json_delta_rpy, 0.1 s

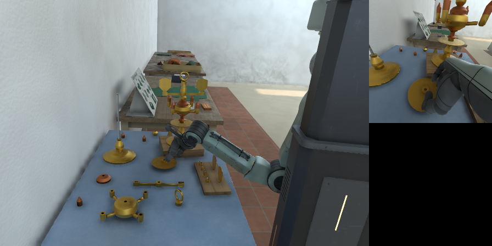R 252 530 46, 3 51 -86, 100 -2 3, 19, tips 22 30 129, 23 83 130, 8 52 90, -13 48 79. Base. Camera -787 351 602, 93 10 -35, 13 -99 5

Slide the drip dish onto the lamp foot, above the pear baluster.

{"arm": {"position": {"x": 0.3, "y": -0.2, "z": -1.0}}}
